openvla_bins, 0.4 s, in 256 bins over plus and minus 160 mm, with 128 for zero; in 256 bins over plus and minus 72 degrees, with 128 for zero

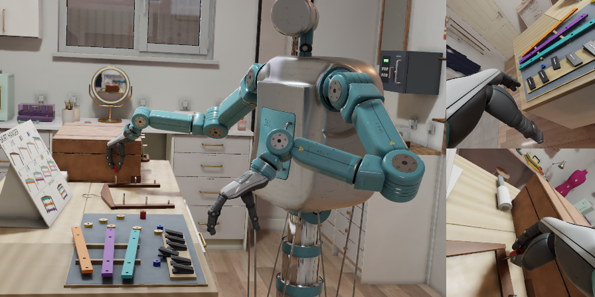R -408 67 2341, -5 99 15, -86 -12 50, 9, tips 14 33 124, 24 56 125, 6 59 126. L 26 184 1455, -5 99 15, 91 -2 41, 96, tips 15 12 123, 21 -106 124, 4 -106 125. Base. Camera 530, 5 -99 -15

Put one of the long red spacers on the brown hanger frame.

127 134 129 128 128 128 0 128 128 128 128 128 128 128 128 128 128 128 128 128 128 128 255 128 128 128 128 128 128 128 128 128 128 128 128
